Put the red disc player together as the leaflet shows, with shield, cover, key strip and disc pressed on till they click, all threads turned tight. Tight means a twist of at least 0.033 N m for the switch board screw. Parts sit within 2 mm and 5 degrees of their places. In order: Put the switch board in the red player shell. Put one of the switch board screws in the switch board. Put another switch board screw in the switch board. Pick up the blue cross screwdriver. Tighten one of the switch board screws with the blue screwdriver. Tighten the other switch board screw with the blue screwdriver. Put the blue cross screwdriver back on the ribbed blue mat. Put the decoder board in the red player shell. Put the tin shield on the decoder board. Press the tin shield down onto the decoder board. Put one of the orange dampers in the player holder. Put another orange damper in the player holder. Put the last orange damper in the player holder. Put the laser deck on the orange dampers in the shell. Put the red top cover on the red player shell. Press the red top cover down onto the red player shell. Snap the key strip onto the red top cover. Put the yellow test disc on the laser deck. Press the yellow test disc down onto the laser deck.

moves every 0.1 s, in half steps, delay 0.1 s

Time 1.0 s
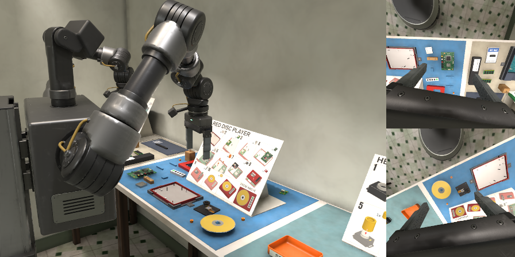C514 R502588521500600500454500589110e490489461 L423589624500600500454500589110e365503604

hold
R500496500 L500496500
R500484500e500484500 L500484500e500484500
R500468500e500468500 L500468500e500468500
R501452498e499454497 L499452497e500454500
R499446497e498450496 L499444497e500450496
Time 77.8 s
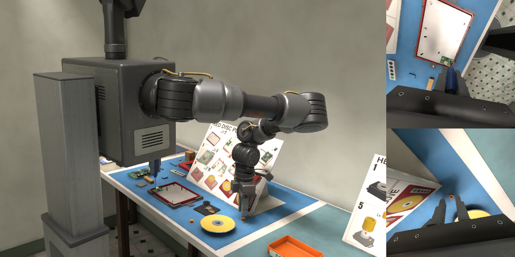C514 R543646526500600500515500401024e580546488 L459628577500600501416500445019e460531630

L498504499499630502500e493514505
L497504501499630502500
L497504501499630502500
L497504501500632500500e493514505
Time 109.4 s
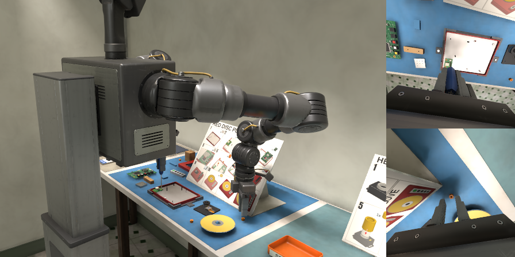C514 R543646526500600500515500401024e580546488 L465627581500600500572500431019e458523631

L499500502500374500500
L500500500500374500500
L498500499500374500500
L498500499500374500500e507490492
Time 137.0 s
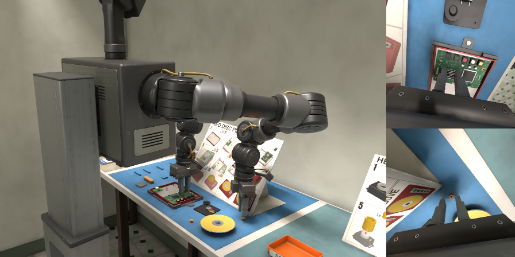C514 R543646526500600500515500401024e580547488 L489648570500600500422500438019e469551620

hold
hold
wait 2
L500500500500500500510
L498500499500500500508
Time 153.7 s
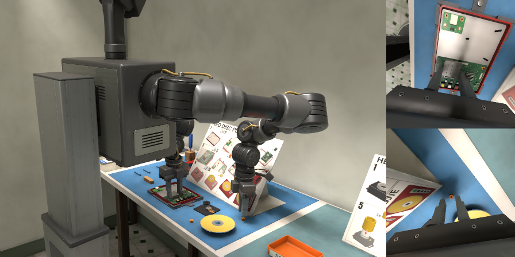C514 R543646526500600500515500401024e580547488 L480647563501600500580499560037e471552617

L494504506
L496504507
L499504506
L500502507
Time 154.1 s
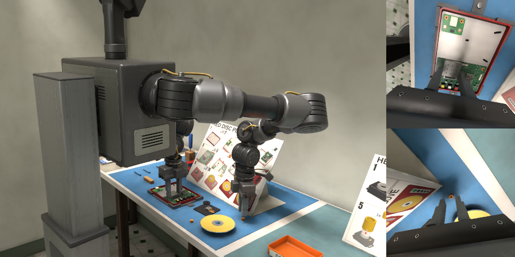C514 R543646526500600500515500401024e580547488 L479647564501600500580500560037e470552618

hold
L503504506
L504504505
L505504503
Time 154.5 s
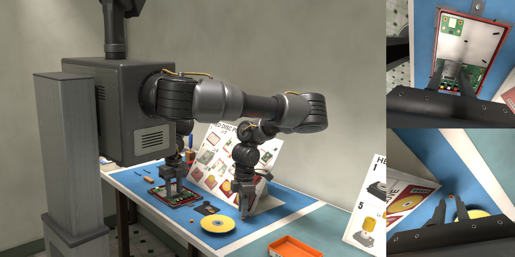C514 R543646526500600500515500401024e580547488 L479647564500600500580500560037e470551618

hold
hold
L505494496500498500500
L509488492
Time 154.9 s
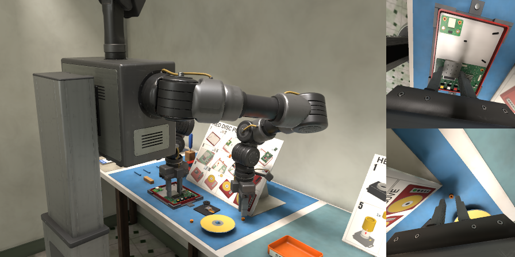C514 R543646526500600500515500401024e580547488 L480647565500600500580500560037e470551618

L516490484498496499500
L516496479499494497500
L512500484
hold
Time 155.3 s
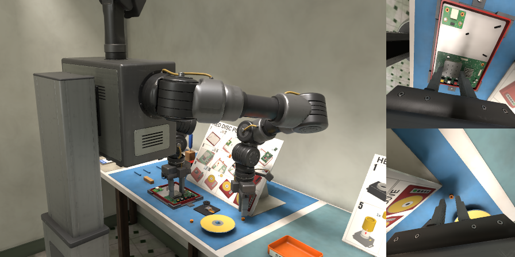C514 R543646526500600500515500401024e580547488 L483646561501600500578499563037e472551616

hold
hold
hold
L502502501498500499500
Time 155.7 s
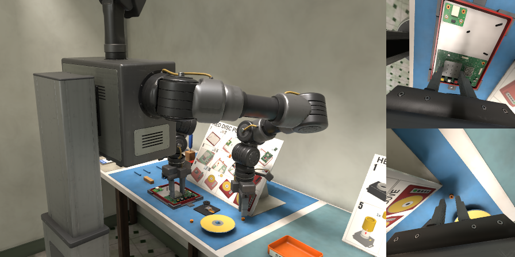C514 R543646526500600500515500401024e580547488 L483646561501600500578499563037e472551615

L502506501
L502510501
L499510502
L500510500
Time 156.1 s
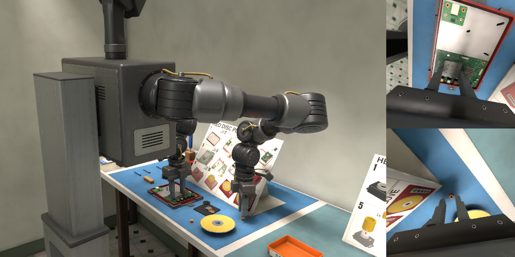C514 R543646526500600500515500401024e580547488 L483647561501600499578500563037e472552616

L500510500
L500500500
hold
hold
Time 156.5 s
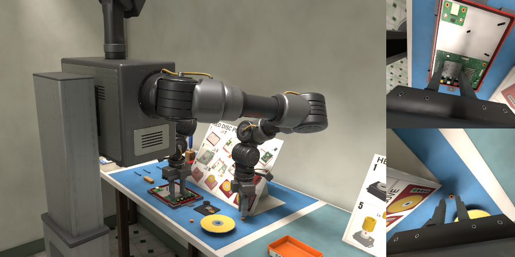C514 R543646526500600500515500401024e580547488 L483648562502600499578499563037e471552616

hold
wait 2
L498500499
L498498496
L496498495
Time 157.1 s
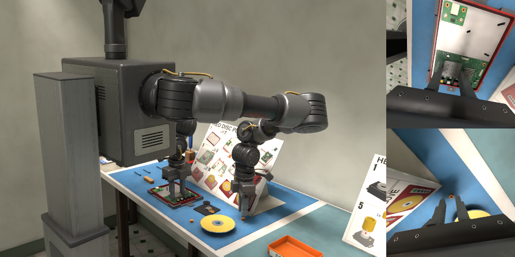C514 R543646526500600500515500401024e580547488 L483648561501600499578500563037e471552616

L498500499502500501500
L498504499
L500506500
L500508500
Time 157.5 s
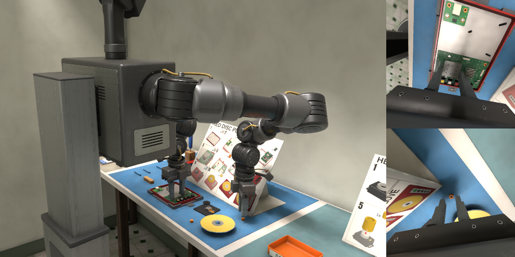C514 R543646526500600500515500401024e580547488 L482648561501600499578500563037e472553615

L500506500
L500500500
hold
hold
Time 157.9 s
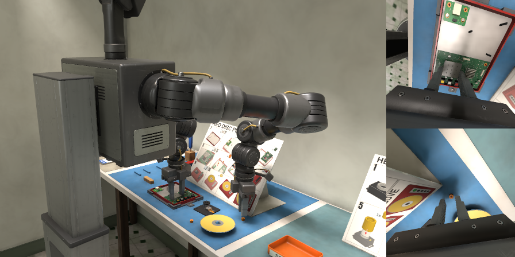C514 R543646526500600500515500401024e580547488 L482648561501600499578500563037e472553615

hold
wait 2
L500500500500500500510
L500500500500500500506
hold
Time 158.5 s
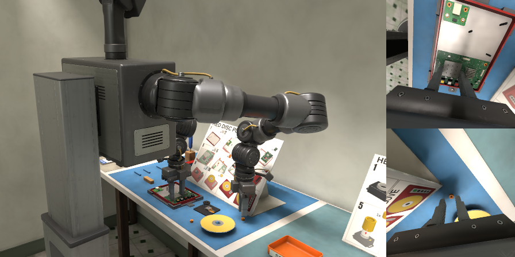C514 R543646526500600500515500401024e580547488 L482648561501600499578500563047e472553615

hold
hold
L497500501
L494500506
L492500509
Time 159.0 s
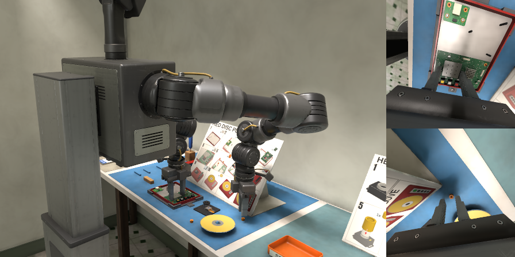C514 R543646526500600500515500401024e580547488 L482648561501600499578500563043e472553616

L491500511
L493500508
hold
hold
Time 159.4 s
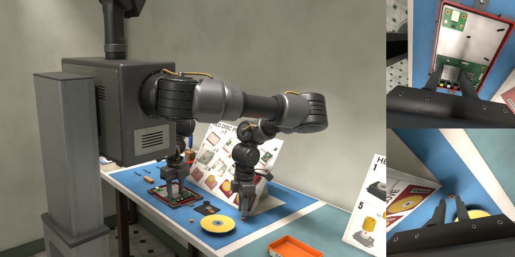C514 R543646526500600500515500401024e580547488 L481648563501600499578500563043e470553617

L500500500500500500460
L500500500500500500460
L500500500500500500460
hold
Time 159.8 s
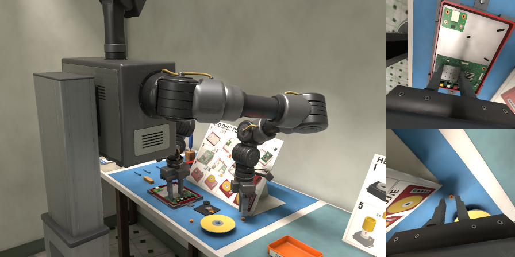C514 R543646526500600500515500401024e580547488 L481648563501600499578500563037e470553617

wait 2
L498506499
L498512499
L498516499
L498518499
hold
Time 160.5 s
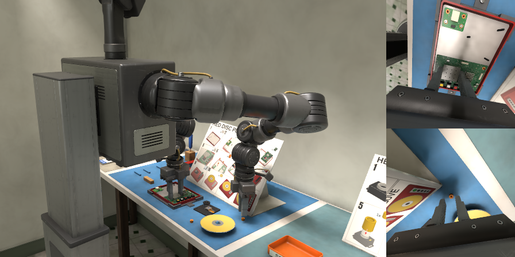C514 R543646526500600500515500401024e580547488 L481649563501600500578499563037e470553617

hold
L500510500
L500502500500500500510
L500500500500500500506
hold
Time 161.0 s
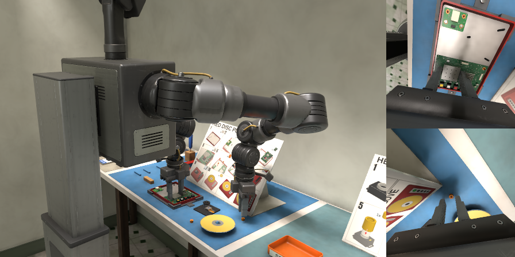C514 R543646526500600500515500401024e580547488 L481649563501600499578500563043e470553617

hold
L498496499
L498480499
L500460504500498500481
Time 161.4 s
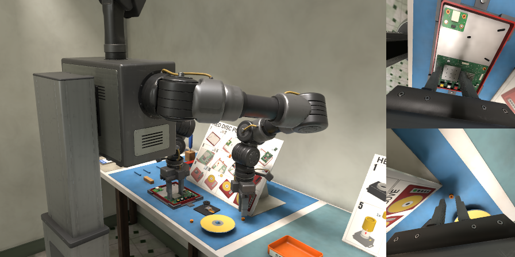C514 R543646526500600500515500401024e580547488 L481647563501600499578500563043e470553617

L500446528498494499500
L499446557498490496500
L497460586494484494500
L495476605492480493500
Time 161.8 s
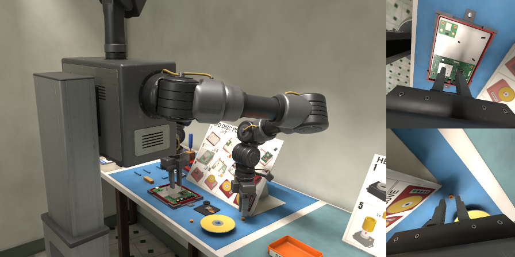C514 R543646526499600500515500401024e580547488 L481638572503600498574499568024e463544627

L495488613492478493500e389478581
L497488614495478493500e391476569
L498488612495480493500e393476558
L497488609495480493500
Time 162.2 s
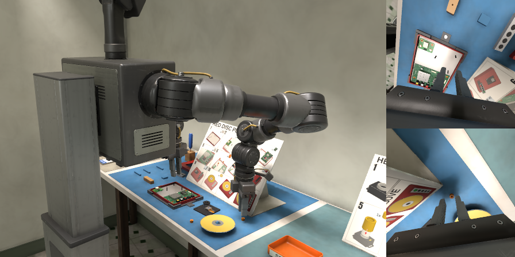C514 R543646526500600500515500401024e580547488 L481635592508600495564499577024e447540639

L496490611493478492500
L497490614493478492500
L497492614495478493500
L497492614495478493500
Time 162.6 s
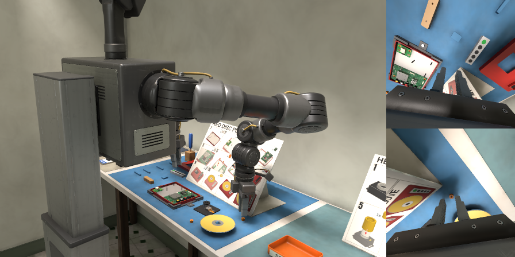C514 R543646526500600500515500401024e580547488 L480633616515599491551500586024e423537649

L497492614496478491500
L499494615498478492500
L497496614498478492500e458496506
L498498612499478490500e467494504
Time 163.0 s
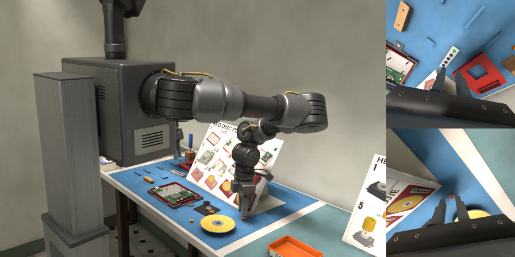C514 R543646526500600500515500401024e580547488 L480632638521597491538500593024e411537651

L497498614499478490500
L500498613499480490500
L499498615499478490500
L498500612498478492500
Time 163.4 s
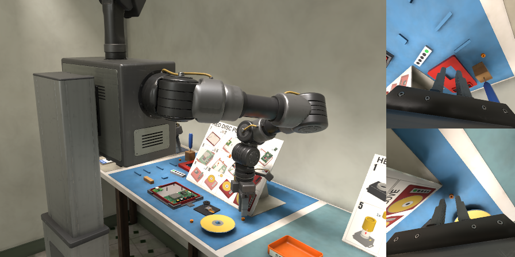C514 R543646526500600500515500401024e580547488 L480632661528596493524500597024e407537651

L498508607498478492500
L499518594498480492500
L498540563
L499556534
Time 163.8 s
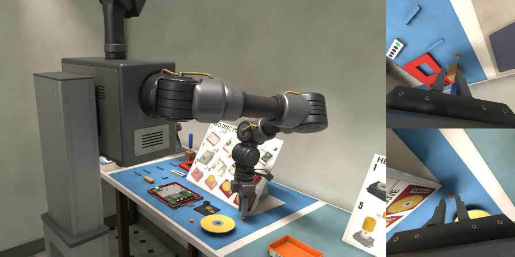C514 R543646526500600500515500401024e580547488 L480635679534594495512501599024e410542650

L499560509
L499548502
L501528498
hold
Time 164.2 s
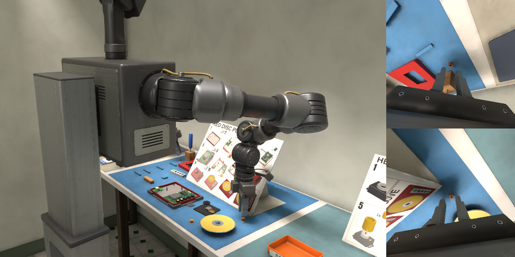C514 R543646526500600500515500401024e580547488 L480645681534594495512501599024e414548649

hold
L498500499
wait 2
L501510498
L502520497501500498500
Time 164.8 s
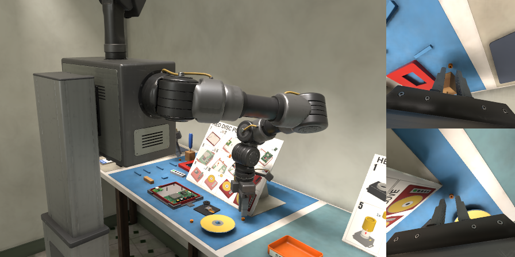C514 R543646526500600500515500401024e580547488 L480645681534594496512500599024e414549649

L503526495
L504522498
L501516498
L500512500
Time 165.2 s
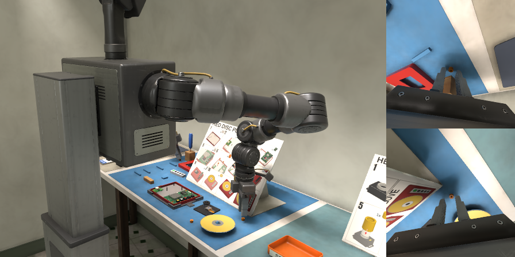C514 R543646526500600500515500401024e580547488 L480650680534594496512500599024e415552648

L500506500
hold
hold
L500500500500498500476
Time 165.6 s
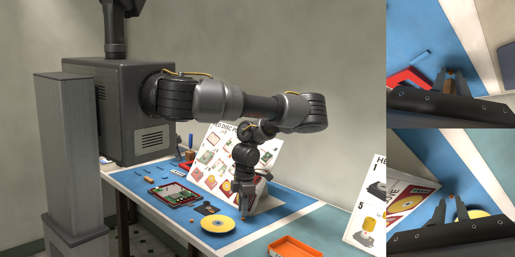C514 R543646526500600500515500401024e580547488 L480651680534594496512500599024e415552648

hold
hold
hold
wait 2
L500478500
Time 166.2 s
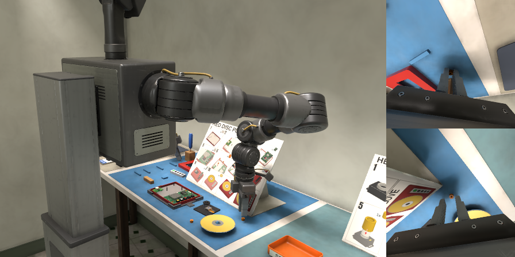C514 R543646526500600500515500401024e580547488 L480651680535594496511500599010e415553648

L499458495500502500500e485466510
L493440475500508500500e467450513
L483440446500514500500
L474450421500520500500
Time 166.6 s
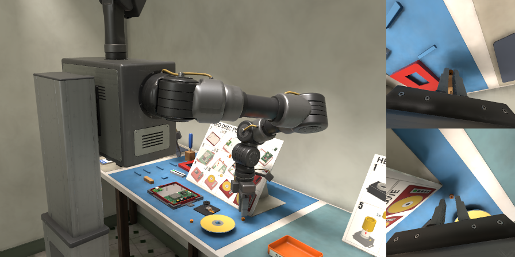C514 R543646526500600500515500401024e580547488 L480643677534594496514500599010e412547650

L471464402500526500500
L468476391497530501500
L471478391497530501500
L474480388497530501500e468480500
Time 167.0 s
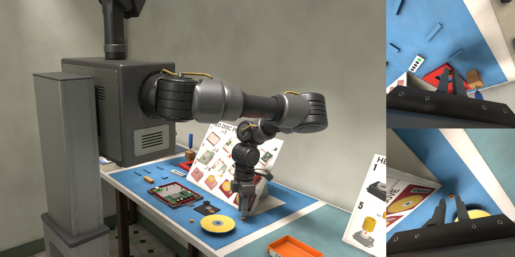C514 R543646526500600500515500401024e580547488 L473635656533594489533499595010e397540651

L480482387499530502500
L490486386500530500500
L497492385500530500500
L506496386497530501500
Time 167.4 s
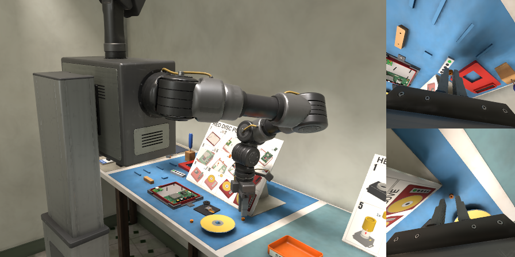C514 R543646526500600500515500401024e579547488 L470633634530594483551499586010e395538651

L513498385497530501500
L521502387500530500500e562504501
L527504389500530500500
L531506391500530500500
